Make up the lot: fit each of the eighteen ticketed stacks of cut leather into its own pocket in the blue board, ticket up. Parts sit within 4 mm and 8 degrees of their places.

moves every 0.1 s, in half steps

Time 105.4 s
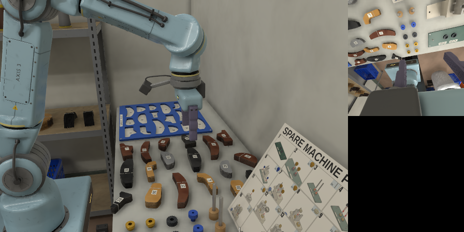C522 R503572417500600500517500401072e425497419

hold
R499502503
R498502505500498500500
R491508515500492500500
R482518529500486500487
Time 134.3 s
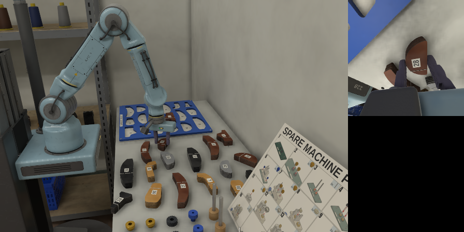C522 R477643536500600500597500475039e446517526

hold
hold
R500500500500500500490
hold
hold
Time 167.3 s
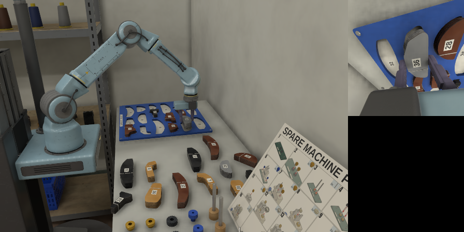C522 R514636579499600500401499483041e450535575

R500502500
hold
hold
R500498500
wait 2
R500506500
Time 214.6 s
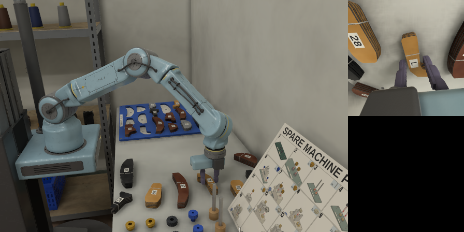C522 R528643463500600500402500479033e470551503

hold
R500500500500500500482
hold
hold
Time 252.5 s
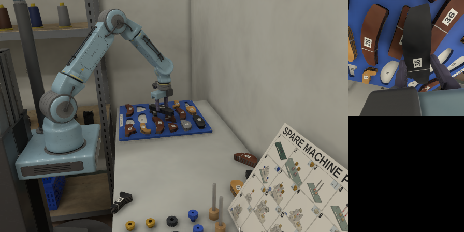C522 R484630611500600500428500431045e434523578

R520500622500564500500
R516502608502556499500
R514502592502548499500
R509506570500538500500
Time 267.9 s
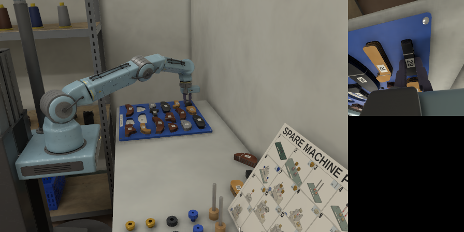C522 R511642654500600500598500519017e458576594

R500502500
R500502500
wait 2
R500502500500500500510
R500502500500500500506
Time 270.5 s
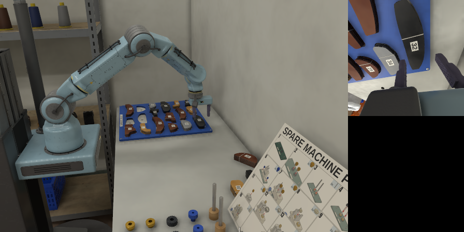C522 R520633579501600500599499514057e465537540

R516500372
R516500370500502500500
R517498368500502500500
R516500370500502500500
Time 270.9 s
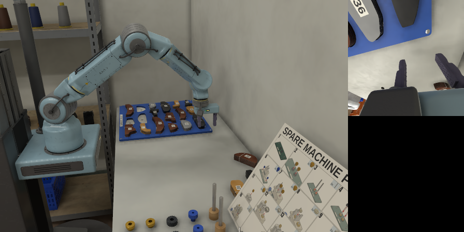C522 R524633551500600500599500512057e463535524

R516502372500504500500
R516500370
R517500369500502500500
R516500372500502500500
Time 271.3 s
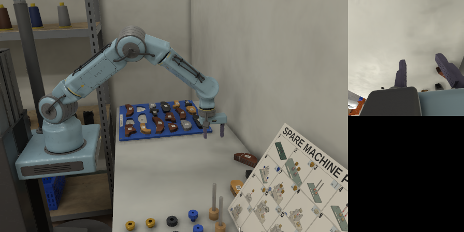C522 R528633523500600500600500510056e462536508

R516500370
R517500369500504500500
R516500370
R516500372500502500500
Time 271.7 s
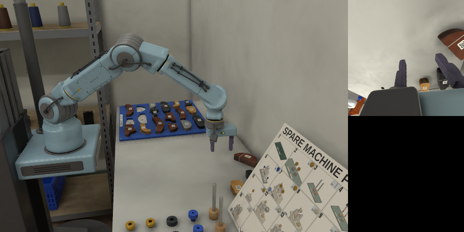C522 R532633495500600500600500508057e461541494

R517500368500502500500
R516502370
R514502377498502501500
R513502391498504501500
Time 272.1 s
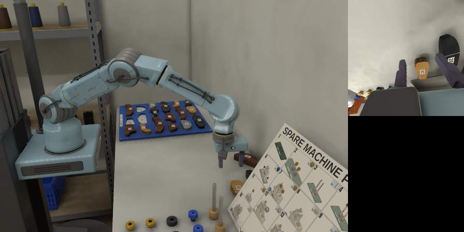C522 R536633467500600500600500506056e462552483

R512504413
R508506432
R505508455
R503510475
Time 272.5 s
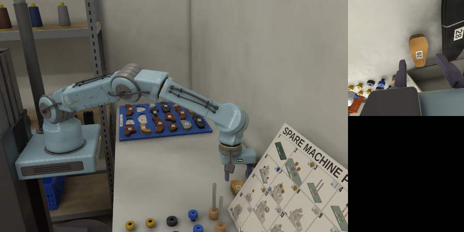C522 R538634452500600500600500505057e464562478

R502512488
R502516495
R502514499
R501510502
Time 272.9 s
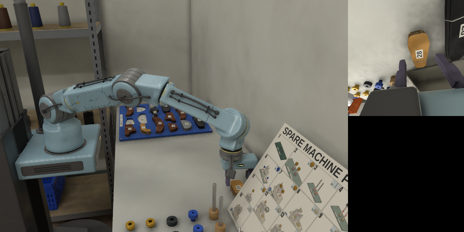C522 R538637450500600500600500505057e464565477

R499506503
hold
R500500500
hold
hold
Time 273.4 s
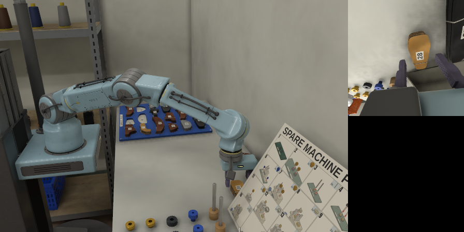C522 R538638450500600500600500505057e464565477

R500506500
R499512498502502499500
R499518498
R500520500
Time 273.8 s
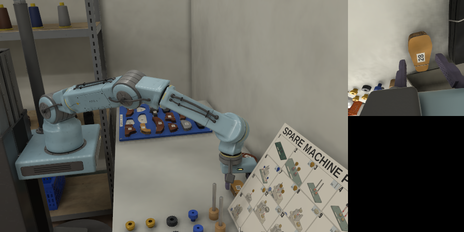C522 R538640450500600500600500504056e464566477

R501518502
R500510500
R500504500
hold
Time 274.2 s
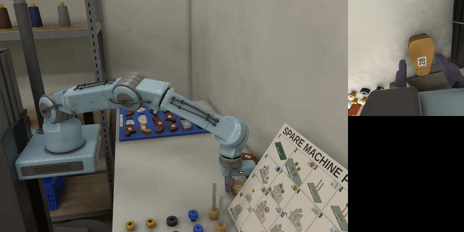C522 R538643450500600500600500504056e465567476

R500500500
R500500500500500500473
hold
R500500500
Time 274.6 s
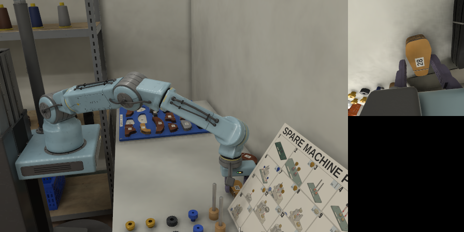C522 R538643450500600500600500504040e465567476

hold
hold
hold
hold
hold
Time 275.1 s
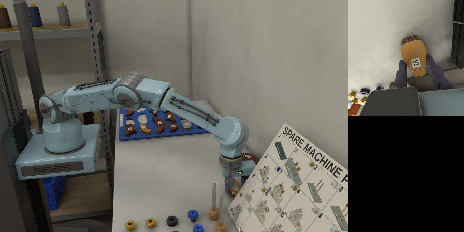C522 R538643450500600500600500504038e465567476

R500488500
R500474500
R499464503499502498500
R495460509500504500500
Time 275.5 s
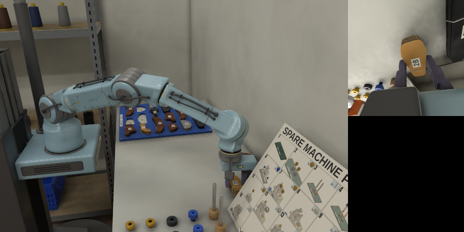C522 R538638450501600500600499503038e464564477

R484460524500514500500e482452503
R476462540500524500500e473434509
R462472561500536500500e469420519
R450484579500546500500
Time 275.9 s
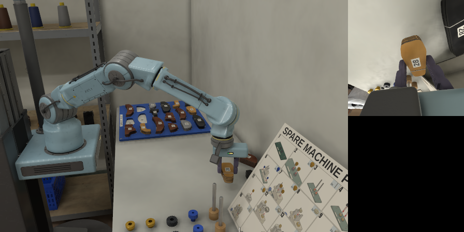C522 R531631461501600500598499482038e459551479

R438494597501558502500
R434496607501564502500
R434500612500566500500
R431500611500566500500
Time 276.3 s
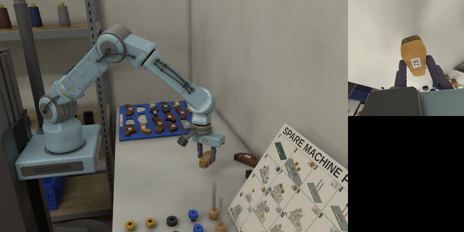C522 R517630483501600500579499439038e452532491

R429500612501568502500
R433500610501566502500
R433500610501566502500
R433500610500566500500
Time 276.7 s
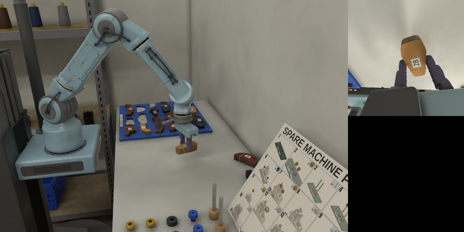C522 R502630507500600500541500409038e447520508

R433500610500566500500
R431500611501566502500
R432500608501566502500
R435500609500566500500
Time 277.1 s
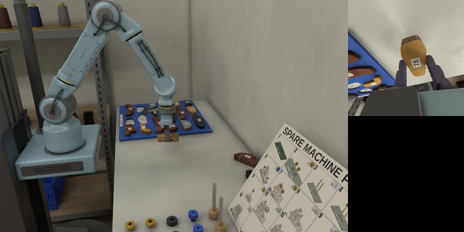C522 R486630531500600500492500400038e441513526

R432500613500566500500
R433500610501566502500
R434500607501564502500
R436500607500562500500
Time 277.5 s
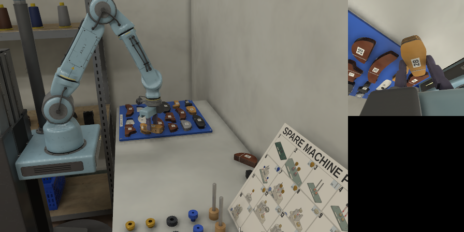C522 R472630554500600499446499416038e432509545

R435500605500562500500
R438498601500560500500
R440498601500560500500
R437500600503560501500
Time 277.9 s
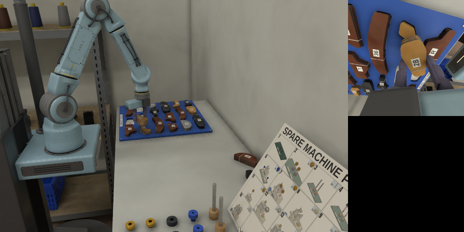C522 R458630576500600499414500448038e421508561

R440502596503556501500
R446502589500552500500
R454504577500546500500
R465506556500534500500
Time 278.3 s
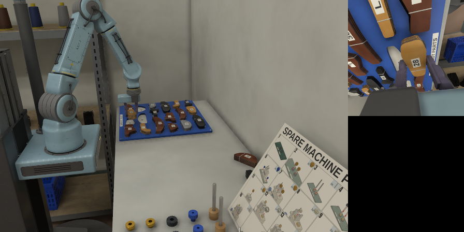C522 R447631594500600499401500483038e411509574

R477508538501522502500
R486510523501512502500
R494514511500506500500
R499518503
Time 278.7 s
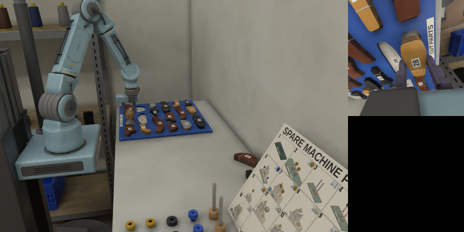C522 R444633598500600499400499492038e408511579

R500518500
R500514500
R500510500
hold
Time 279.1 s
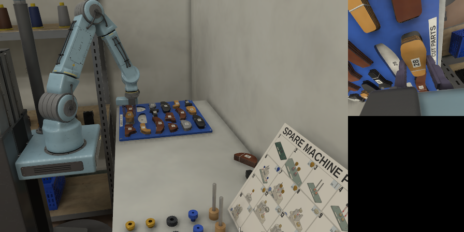C522 R444636598500600499400500492038e410513581

hold
R500500500
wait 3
R500506500
R500514500
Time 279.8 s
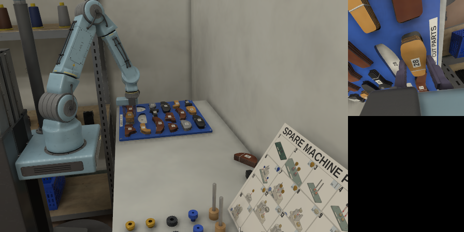C522 R444637598500600499400500491038e411513581

R500520500
R498520501
R500518500502500499500
R500512500
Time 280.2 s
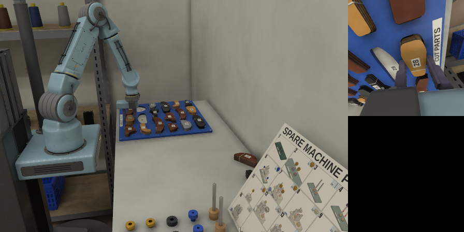C522 R444641598500600499400500492038e414516583

R500506500
R500504500
hold
hold
hold
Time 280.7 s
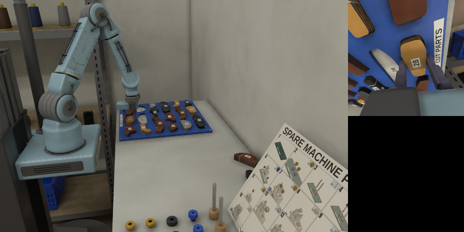C522 R444642598500600500400500492038e415516583

R500502500500500500510
R500502500500500500506
hold
hold
